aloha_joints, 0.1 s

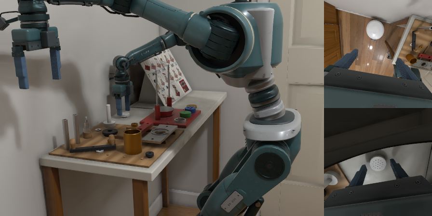R joints 86 26 -110 69 -85 69 -137, 557 -171 30, 0 0 -100, 0 -100 0, 68. L joints 114 -5 94 82 66 91 103, 421 509 301, 0 0 -100, 0 -100 0, 110. Torso joints 353. Base. Camera -170 1225 455, 35 -90 -26, -93 -36 -3
[1.994, -0.088, 1.646, 1.436, 1.149, 1.592, 1.804, 1.00, 1.509, 0.453, -1.913, 1.205, -1.491, 1.202, -2.396, 0.61, 0.353, 0.000, 0.000, 0.000]

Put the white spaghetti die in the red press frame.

[1.994, -0.088, 1.646, 1.436, 1.149, 1.592, 1.803, 1.00, 1.494, 0.446, -1.915, 1.192, -1.497, 1.190, -2.399, 0.25, 0.353, 0.000, 0.000, 0.000]
